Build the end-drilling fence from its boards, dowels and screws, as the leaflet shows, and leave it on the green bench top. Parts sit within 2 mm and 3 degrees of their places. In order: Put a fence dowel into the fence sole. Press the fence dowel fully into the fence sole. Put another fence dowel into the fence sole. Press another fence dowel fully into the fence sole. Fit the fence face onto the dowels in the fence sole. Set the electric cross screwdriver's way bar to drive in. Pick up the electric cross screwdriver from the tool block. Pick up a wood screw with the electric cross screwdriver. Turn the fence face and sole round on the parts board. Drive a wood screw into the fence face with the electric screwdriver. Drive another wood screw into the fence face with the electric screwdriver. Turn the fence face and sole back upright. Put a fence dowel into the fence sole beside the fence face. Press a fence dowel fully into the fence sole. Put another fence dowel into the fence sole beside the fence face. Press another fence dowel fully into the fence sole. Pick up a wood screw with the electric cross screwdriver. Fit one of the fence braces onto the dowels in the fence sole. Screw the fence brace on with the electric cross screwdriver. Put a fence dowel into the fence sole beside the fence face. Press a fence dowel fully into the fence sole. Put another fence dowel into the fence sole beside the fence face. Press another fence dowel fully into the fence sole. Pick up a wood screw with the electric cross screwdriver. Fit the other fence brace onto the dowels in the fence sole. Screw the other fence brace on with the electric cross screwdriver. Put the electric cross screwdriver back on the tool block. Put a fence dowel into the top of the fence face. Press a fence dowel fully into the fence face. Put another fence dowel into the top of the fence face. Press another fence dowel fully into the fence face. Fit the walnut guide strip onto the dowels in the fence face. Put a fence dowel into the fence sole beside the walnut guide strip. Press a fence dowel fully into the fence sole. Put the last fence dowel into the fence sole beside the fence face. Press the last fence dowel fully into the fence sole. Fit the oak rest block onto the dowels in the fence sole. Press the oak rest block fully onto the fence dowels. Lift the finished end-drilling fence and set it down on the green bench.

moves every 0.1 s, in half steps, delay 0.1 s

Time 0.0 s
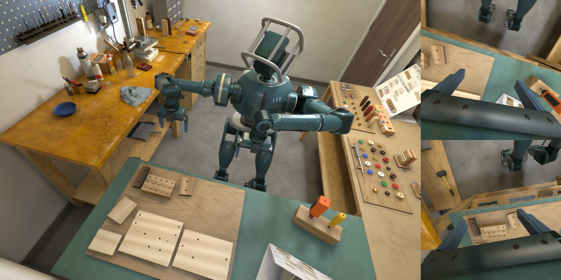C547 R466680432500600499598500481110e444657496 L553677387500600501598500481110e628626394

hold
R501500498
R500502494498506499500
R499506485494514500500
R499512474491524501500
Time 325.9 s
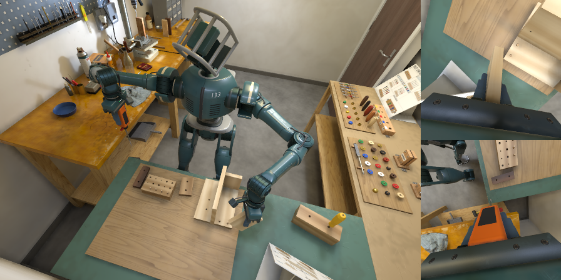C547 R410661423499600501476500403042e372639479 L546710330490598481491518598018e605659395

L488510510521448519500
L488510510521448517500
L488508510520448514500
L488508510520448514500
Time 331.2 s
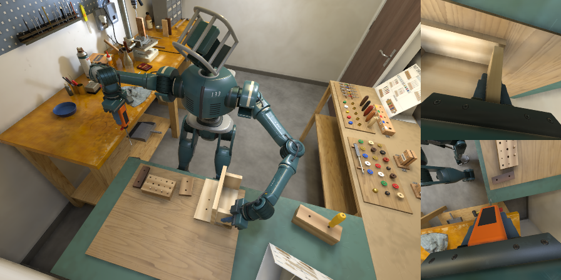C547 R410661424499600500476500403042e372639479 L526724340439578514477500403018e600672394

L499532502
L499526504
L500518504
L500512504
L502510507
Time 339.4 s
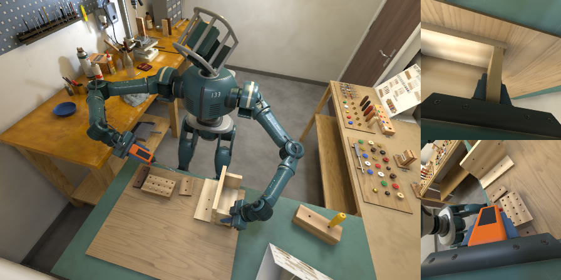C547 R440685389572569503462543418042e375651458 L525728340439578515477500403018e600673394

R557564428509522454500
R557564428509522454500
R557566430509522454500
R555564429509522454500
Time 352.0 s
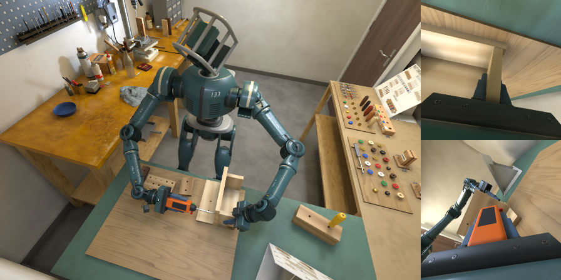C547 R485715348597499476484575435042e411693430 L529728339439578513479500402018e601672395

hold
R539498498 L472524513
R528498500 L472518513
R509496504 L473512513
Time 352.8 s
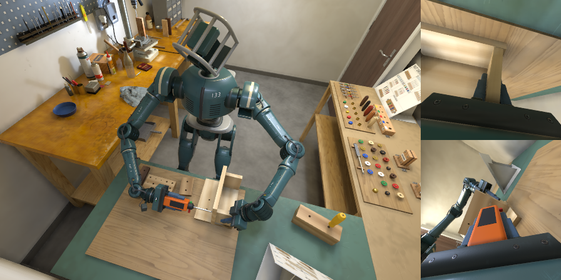C547 R481715350597501476484576437042e407692432 L526728340440579515476500403018e600672394

R474496505
R486500503
hold
hold
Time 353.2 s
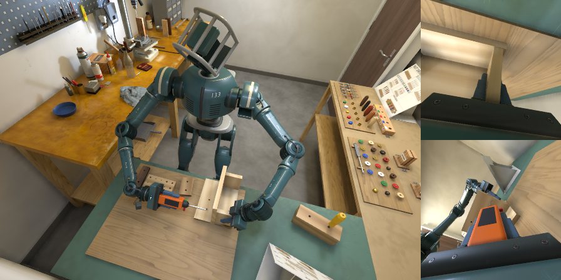C547 R477714351597500476485576437042e404691434 L526728340440579515476500403018e600672394

hold
R500480500 L497504501500500500526
R501458498 L499502502
R499426497 L502498501
R498406499 L506492500
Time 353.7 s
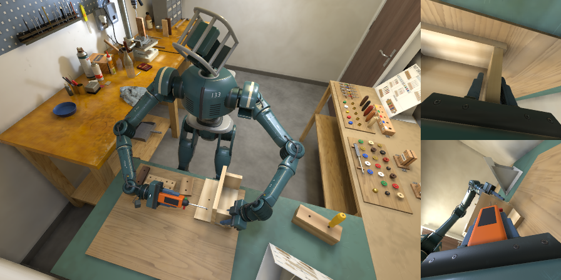C547 R477708351597500476485576437042e402689434 L526728340440579515476501403037e600672394

R500390500e466444500 L519476496
R500390500 L528462494
R499390497 L538450491
R499396497 L544442491
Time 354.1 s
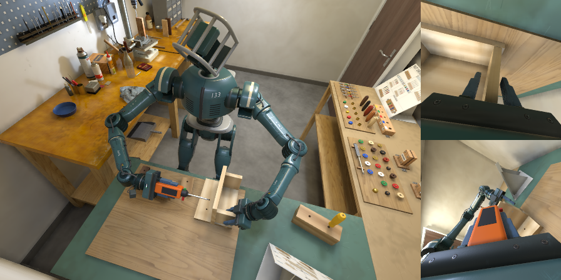C547 R477685351597500476485576437042e396679434 L530722339440579515477500403044e602670395

R500416500 L547436490
R500444500 L545434489
R500472500 L533428491
L521424495
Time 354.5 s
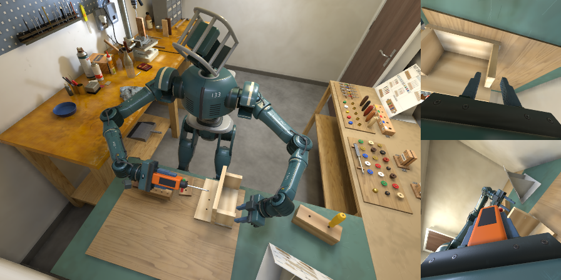C547 R477669351597500476485576437042e393670433 L540708337440579515477500403044e606665396

L509432499
L504450501
L500474500
L500492500
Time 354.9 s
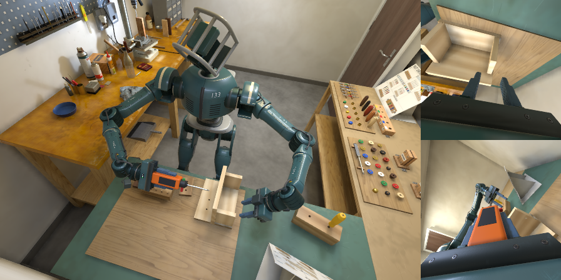C547 R477669351597500476485576437042e393670433 L542695337440579515476500403044e607660396

hold
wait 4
R499498502
hold
hold
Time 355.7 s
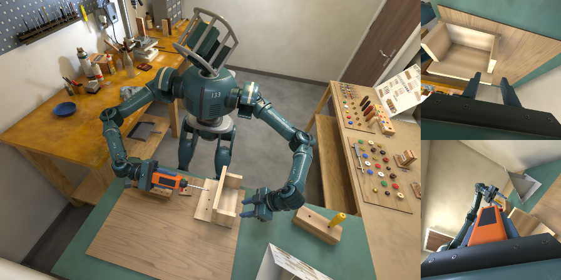C547 R477669352597500477485576437042e393670433 L542695337440579515476500403044e607659396

hold
B500500502
B500501511
B501502523
B501503536
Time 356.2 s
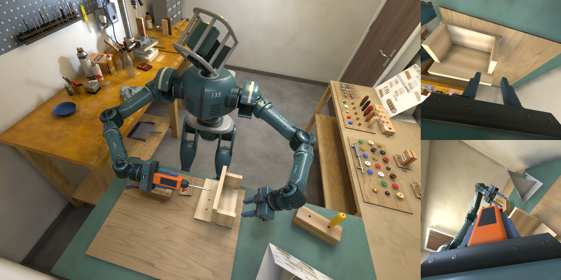C547 R479669351598500479486576437042e393670432 L545695337440579514478500402044e608659397

B501503547
B501504557
B502505565
B502505571
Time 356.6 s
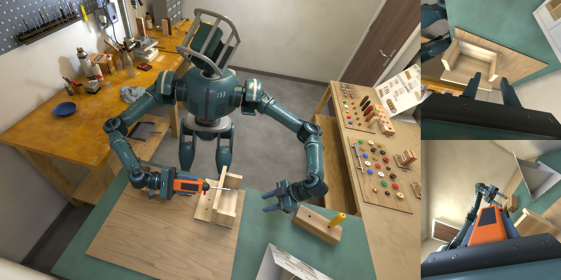C547 R501669347600500493496576436042e402670417 L568695344439579504493500400044e620659411

B502505575
B502505577
B502506577
L500500500 B501506575
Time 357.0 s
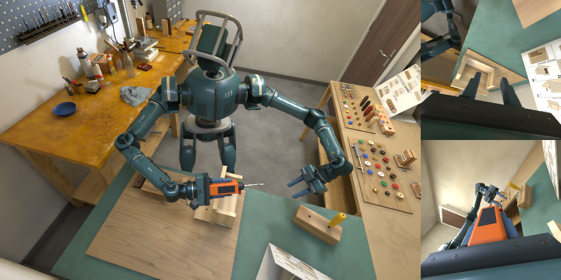C547 R534669348599500516511576436042e422670394 L600695360439579490516500401044e635659436

B501505571
B501504565
B502504556
B502504547
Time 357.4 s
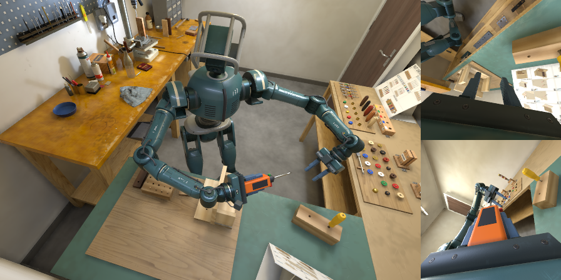C547 R563669356593500536523576440042e445670377 L625695381442579478536500407044e644659464

B501503536
B500502524
B500501511
B500500506
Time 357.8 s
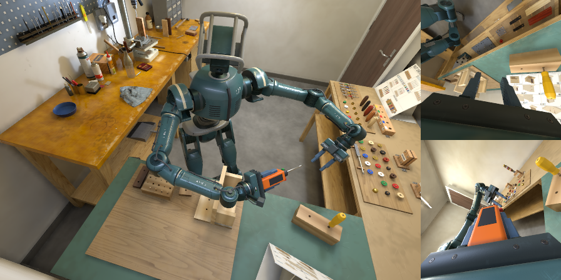C547 R576669361589500545529576442042e459670370 L636695392445579472545500411044e647659479

B501500513
B502501525
B503501538
B503502549
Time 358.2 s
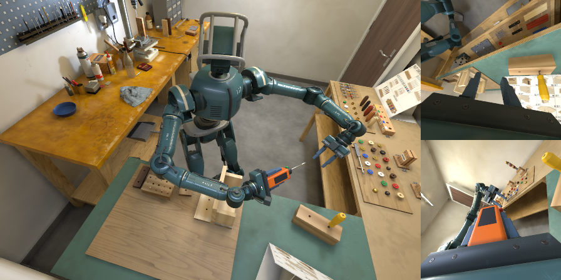C547 R583669364587500549532576444042e464670367 L640695398446579470549500413044e647659484

B503502558
B504502566
R501498503 B505502571
B505503575
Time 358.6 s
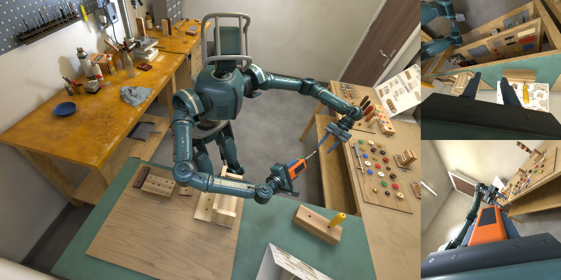C547 R604669378576500564542576451042e485670359 L655695421453579460564500423044e646659505

B505503577
B505503578
B505503577
B504503572
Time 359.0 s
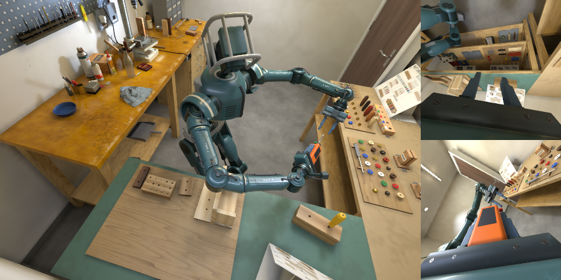C547 R628669400559500580552576462042e516670355 L667695454463579451580500440044e639659534

B504503565
B503502559
B503502550
B503501539
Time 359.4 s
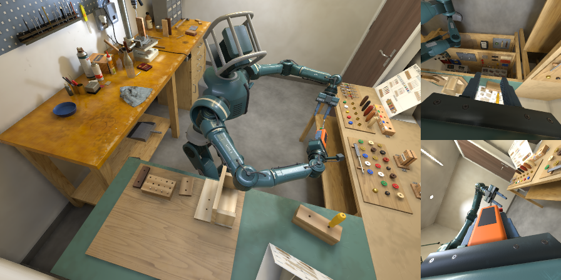C547 R643669422543500590558576472042e543670357 L671695483473579444590500457044e628659557

B502501527
B501500515
hold
hold
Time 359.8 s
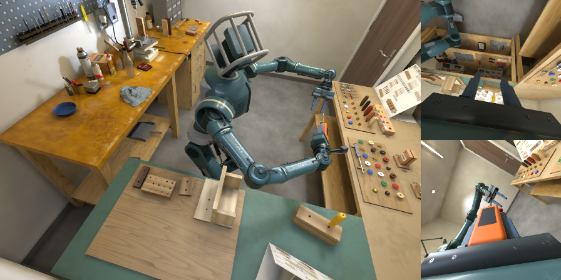C547 R648669431537500593560576476042e555670359 L672695494477579443593500463044e622659566

hold
hold
hold
R496494481493504506500
R493492461484508513500
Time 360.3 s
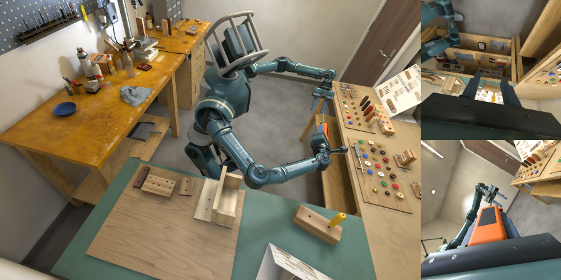C547 R648669431537500593560576476042e555670359 L672695493477579443593500463044e622659566

R489492434474512524500
R483498414465514531500
R481500399461516536500
R478506395459518536500
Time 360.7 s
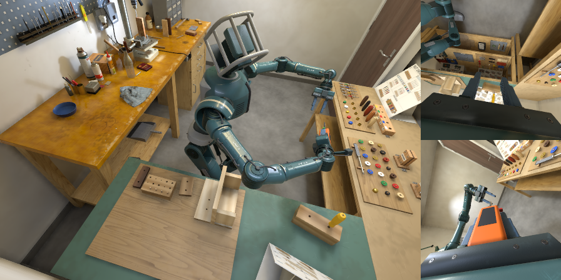C547 R645668418542523588545579458042e549657353 L672695493477579443593500463044e622659566

R478510393459518536500
R477514393458518538500e482430502
R475514392458518538500
R475514392458518538500
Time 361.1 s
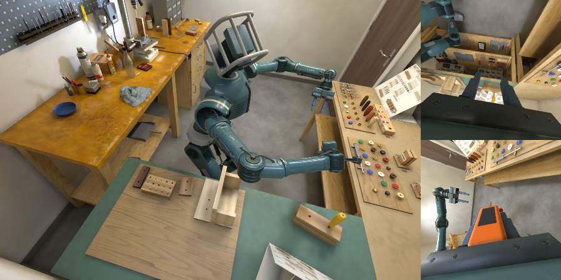C547 R640671396541559569516570430042e543641351 L672695493477579443593500463044e622659566

R473518391456518537500
R473520391456518537500
R472522393458518538500
R472524393458518538500
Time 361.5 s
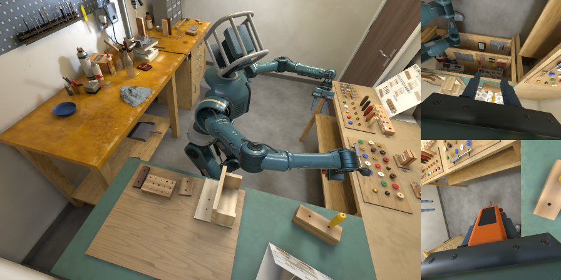C547 R634674372529587541488545412042e544631354 L672695493477579443593500463044e622659566

R471530397459516536500e534478528
R472536404461514534500
R478534428469512527500
R487530455478506517500
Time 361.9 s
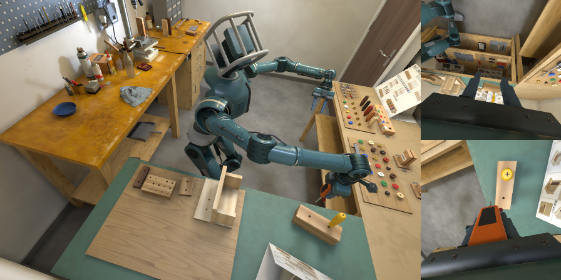C547 R627682348505600507466509406042e552628360 L672695493477579443593500463044e622659566

R495518479490502509500
R500506496
hold
hold
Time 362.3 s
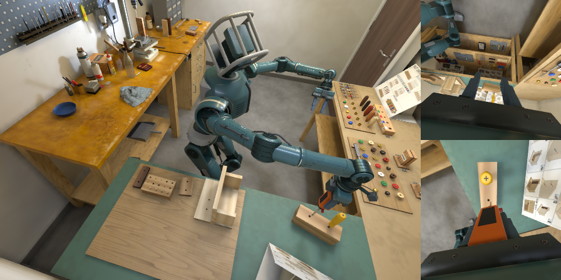C547 R626685343499600501464500407042e554629361 L672695493477579443593500463044e622659566

hold
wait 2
R501504503
R502510505498502499500
R503518508498504499500
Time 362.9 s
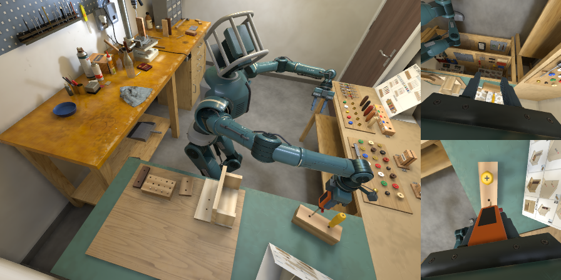C547 R626686344499600501464501407042e554629361 L672695493477579443593500463044e622659566

R503522508
R502522507501502498500
R502518505
R501514503500502500500
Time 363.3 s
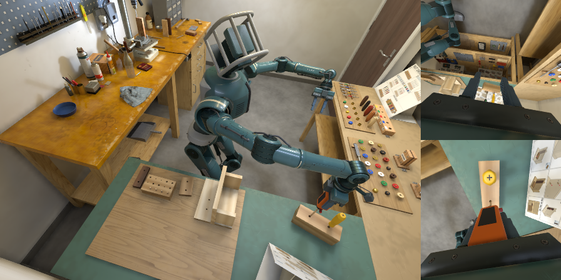C547 R627690345500600500462500407042e554630361 L672695493477579443593500463044e622659566

R502510501
R500508500
hold
R500502500
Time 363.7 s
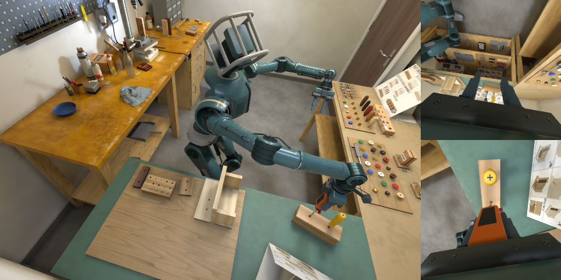C547 R628693346499600500461500408042e555632361 L672695493477579443593500463044e622659566

hold
hold
hold
R500504500
R500514500
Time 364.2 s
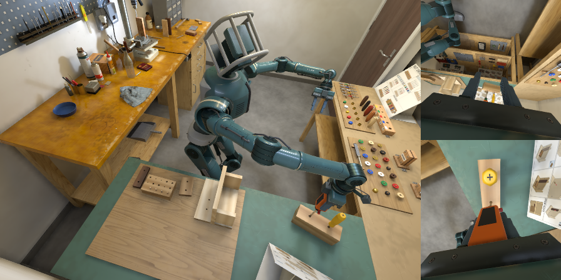C547 R628694346499600500461500408042e555632361 L672695493477579443593500463044e622659566

R500526500499500497500
R500534500
R500538500
R502538501
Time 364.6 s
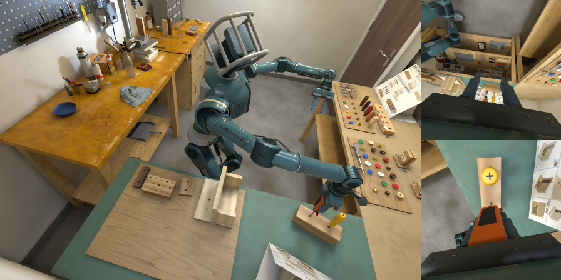C547 R627699346500600500461500408042e555634360 L671695493477579443593500463044e622659566

R502530501
R502522501
R502512501
R502506501
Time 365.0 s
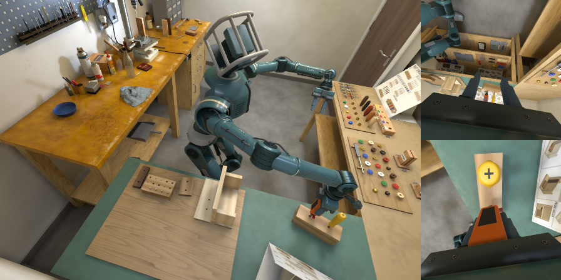C547 R627706346500600500461500408042e555637359 L671695493477579443593500463044e622659566

hold
hold
hold
R501500503501500498528
hold
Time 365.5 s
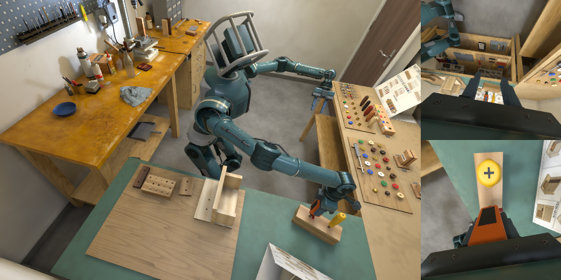C547 R627707346500600500461499408042e555637359 L672695493477579443593500463044e622659566

R500500504
R499498502
R498482499
R500464500
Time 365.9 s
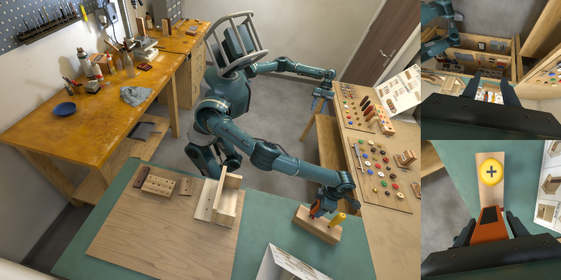C547 R628707346500600500461500408069e555637359 L672695493477579443593500463044e622659566

R500442500
R500424500
R500414500
R499412502
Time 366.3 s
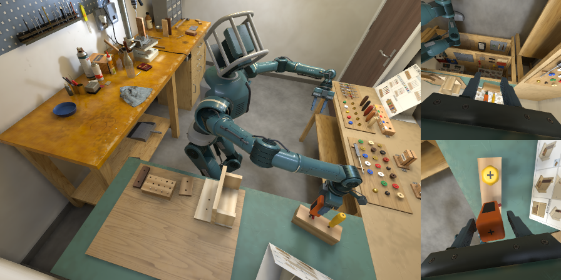C547 R627695346501600500461500408070e554633360 L672695493477579443593500463044e622659566

R500410500
R502410501
R502424501
R500444500
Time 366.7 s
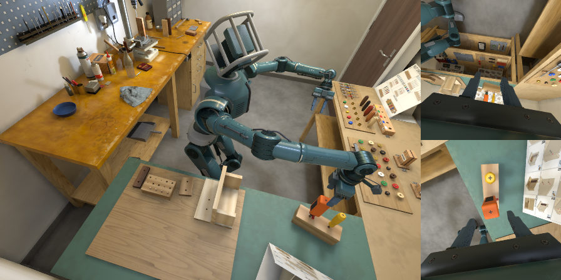C547 R627676346501600500461500408070e554626362 L672695493477579443593500463044e622659566

R500472500499500502500
hold
hold
R499500497
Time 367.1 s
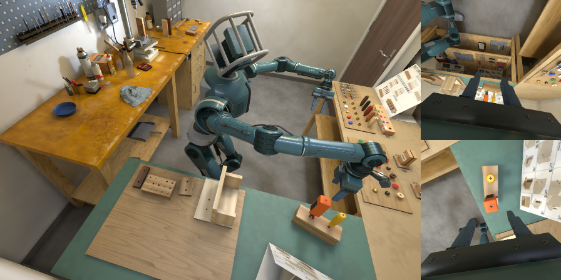C547 R627668347500600500462500408070e555623365 L672695493477579443593500463044e622659566

B500500499
B500500494
B499499483
B498499471
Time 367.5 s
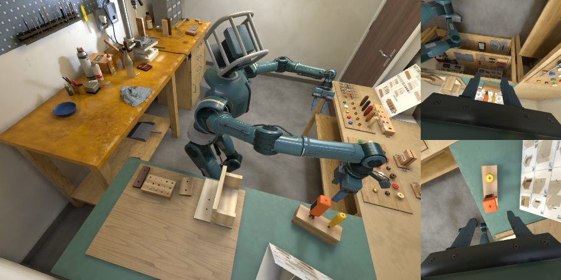C547 R626668346500600500461500408070e554623364 L672695492477579443593500463044e622659565

B497499459
B496499449
B496498440
B496498433
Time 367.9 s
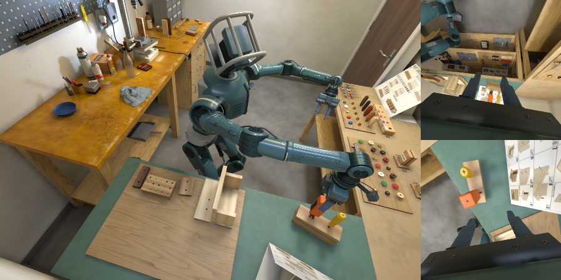C547 R609668335500600500451500413070e540623361 L671695475470579446588500452044e630659553

B495498428
B495498424
B495497422
B495497423
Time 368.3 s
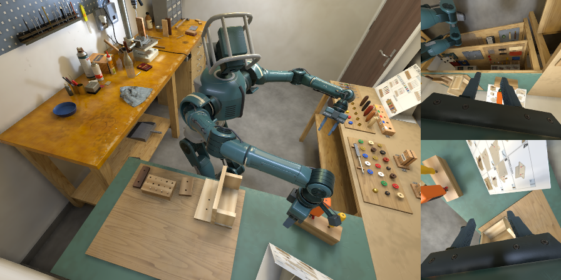C547 R574668319500600500433500425070e512623360 L664695444459579454576501435044e641659528

B495498425
B495498429
B495498436
B496498444
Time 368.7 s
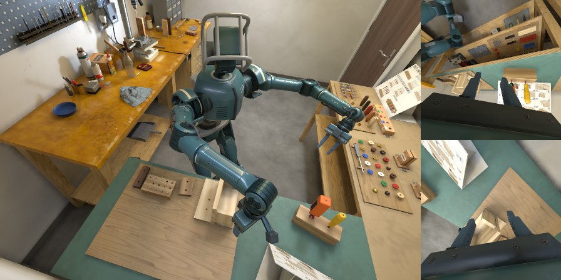C547 R534668311500600500418500442070e483623365 L650695412450579464559501419044e647659500

B497499453
R502500501 B498499464
B498499475
B499500487
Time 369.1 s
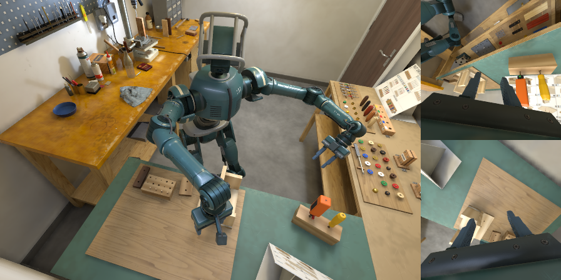C547 R508668311500600500411500455070e465623372 L637695394445579472547501412044e647659482

B500500493
B500499489
B499498477
B499497464
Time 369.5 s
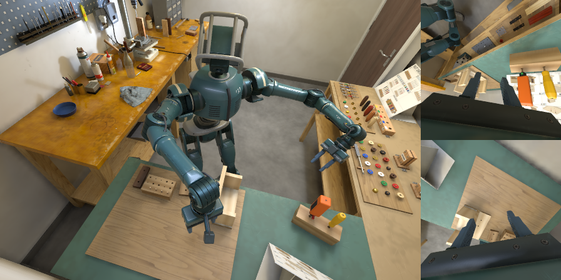C547 R501668312500600500409500459070e459623375 L633695389444579474543500410044e646659475

B499497452
B498496443
B497496435
B497495429
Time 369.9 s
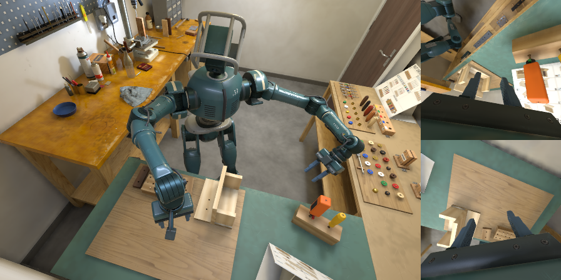C547 R478669315500600500404500471070e446623382 L619695375441579481531500405044e643659459

B498495425
B498495423
B498495422
B497495424
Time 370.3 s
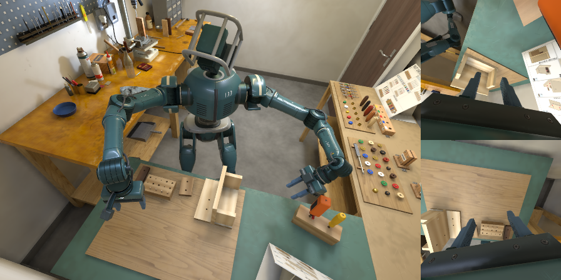C547 R439669327500600500400500493070e423623400 L591695354438579495509501400044e633659431

B497495428
B498495433
B499496440
B499497450
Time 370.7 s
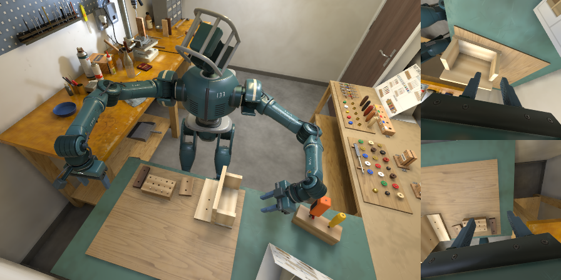C547 R405668347500600500401500514070e405623422 L559694341439579508487501401044e617659407

B498497461
B499498472
B500499483
hold
